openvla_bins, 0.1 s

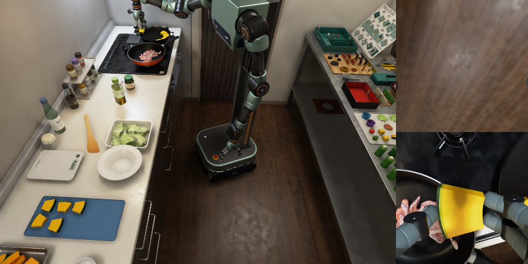R -414 -734 1807, -2 68 73, 36 -68 64, 43, tips 0 -31 145, 12 29 147, -12 29 147. L 219 169 1717, -7 76 64, 95 -15 28, 126, tips 0 75 145, 12 -74 147, -12 -74 147. Base. Camera 1875, 1 -68 -73

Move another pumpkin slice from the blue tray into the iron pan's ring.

128 128 128 128 128 128 56 128 128 128 128 128 128 128 128 128 128 128 128 128 128 128 255 128 128 128 128 128 128 128 128 128 122 124 125
